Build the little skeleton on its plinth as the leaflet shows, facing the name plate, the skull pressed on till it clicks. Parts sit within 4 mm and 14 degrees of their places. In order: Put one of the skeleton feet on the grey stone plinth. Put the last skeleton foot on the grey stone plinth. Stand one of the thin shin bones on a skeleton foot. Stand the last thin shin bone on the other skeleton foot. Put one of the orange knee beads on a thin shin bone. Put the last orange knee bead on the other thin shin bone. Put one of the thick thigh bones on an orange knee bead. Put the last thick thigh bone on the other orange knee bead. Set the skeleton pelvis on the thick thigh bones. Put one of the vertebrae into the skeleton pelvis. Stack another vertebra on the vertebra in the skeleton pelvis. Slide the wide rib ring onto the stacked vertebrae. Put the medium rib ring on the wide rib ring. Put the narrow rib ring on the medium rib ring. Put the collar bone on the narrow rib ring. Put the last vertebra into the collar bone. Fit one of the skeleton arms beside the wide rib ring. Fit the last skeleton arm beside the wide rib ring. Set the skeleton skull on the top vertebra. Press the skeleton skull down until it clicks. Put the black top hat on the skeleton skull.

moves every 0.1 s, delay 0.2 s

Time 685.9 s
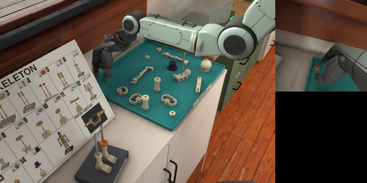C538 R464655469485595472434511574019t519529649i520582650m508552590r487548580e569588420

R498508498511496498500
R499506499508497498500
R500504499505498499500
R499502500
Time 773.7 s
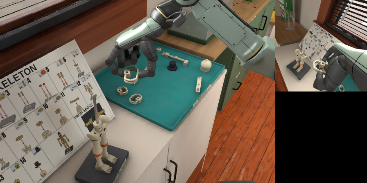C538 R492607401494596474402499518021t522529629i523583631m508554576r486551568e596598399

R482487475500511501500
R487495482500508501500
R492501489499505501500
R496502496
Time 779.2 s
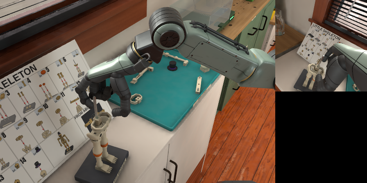C538 R478617378488596476408498539032t522521630i522591632m508553586r487549576e592598395

Ri500500501
Rt500498504i499504506r500500501
Rt501489514i498514515
Rt502477517i498526516
Rt498470512i500525510
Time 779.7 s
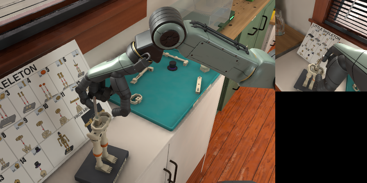C538 R478617378488596476408498539034t522520633i521594636m508552589r486549579e593598395

Rt498477504i500518502
Rt497488500
hold
Rt499499500i500501500
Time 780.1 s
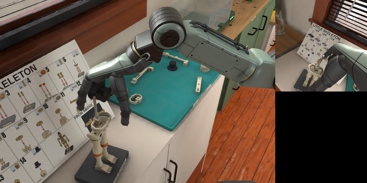C538 R478617378488596476408498539080t521489648i520623649m508552589r486549580e592598395

hold
R500499500500501500500t500501501i500494502
R501497502500503499500t500505501i500490501
R502494505500505499500t500508501i500488501
R504495512500509499500t500510501i500489500
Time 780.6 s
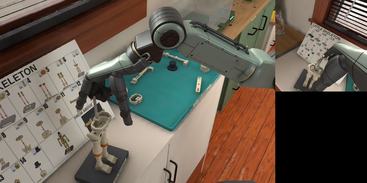C538 R478617378488596476408499540079t520488648i519622650m508552589r486549580e592598395

R506499518500512498500t500511500i500491500
R507504522501515497500t500511500i500490500
R508507525501517497500t500510500i500489500
R508510526501518497500t500510500i500496500
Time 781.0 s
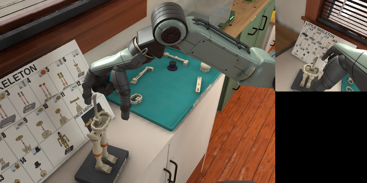C538 R480616384487597477416501553060t520501649i520607650m508552589r486549580e593598395

R508512526501518496500t500510500i500496500
R507513525501518496500t500503500i500495500
R507514524501518496500t501518499i502478498m500500497r500500497
R507514524501518497500t499500500i500499500m500501500r500499500
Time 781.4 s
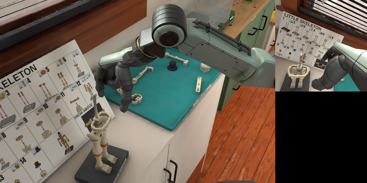C538 R483620396486597482433504574044t520513649i520599650m508552589r486549580e593598396

R507514524501518497500t500503500i500501500
R507514524501519496500t499494500i499511501m500500502r500500501
R507515524502519496500
R506515523502518497500
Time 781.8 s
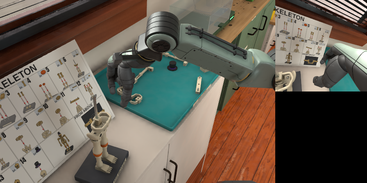C538 R486627407486598486457507590037t520517649i520593650m508553589r487548580e591597396

R507516523501518497500
R507516523501518496500
R506516523501518496500
R506516523501518497500
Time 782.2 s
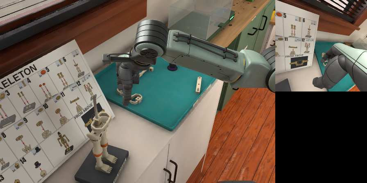C538 R489634418488599491485507599040t519516649i520597650m508552590r486548579e587597396

R506517523501518497500
R506517522501518496500
R506517522501518496500
R506518522501518497500
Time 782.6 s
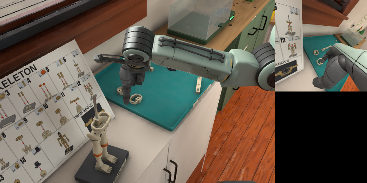C538 R492642428491600495513506599040t519516649i520597650m508552590r486548579e581595398

R506518522501518497500
R505518521501518497500
R504518519501517497500
R504517516501515497500
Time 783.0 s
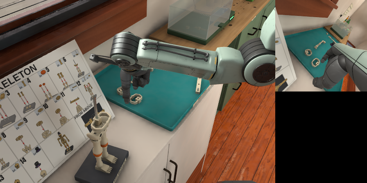C538 R495650438495600498540504591040t519516649i520597650m508552590r486548579e573593401

R504515513501513497500
R502511508500509498500
R501507504500505499500
R501503501500502500500
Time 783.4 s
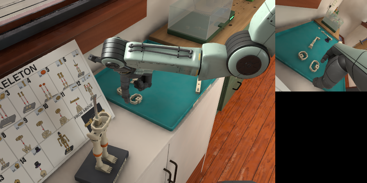C538 R497657445500600500560500580040t519516649i520597650m508552590r486548579e566590404

R500501500
R500500500
hold
R500500501
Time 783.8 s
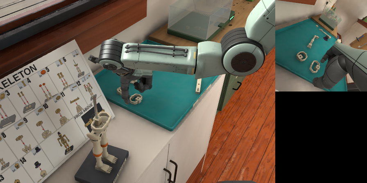C538 R497658446500600500562501578040t519515649i520597650m508552590r486548579e565590404

R501502506
R502506512
R503511513
R502516511501500500500
R501515506
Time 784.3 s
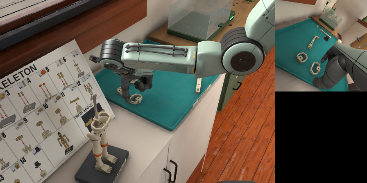C538 R497660449500600499562501579040t519515649i520597650m508552590r486548579e565589406

R501511501
hold
R500501500
hold
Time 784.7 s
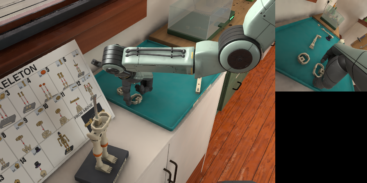C538 R498666451500600500562500578040t519515649i520597650m508552590r486548579e564589406

hold
Rt500503500i500498500
Rt500506500i500495500
hold
Rt500505500i500494500
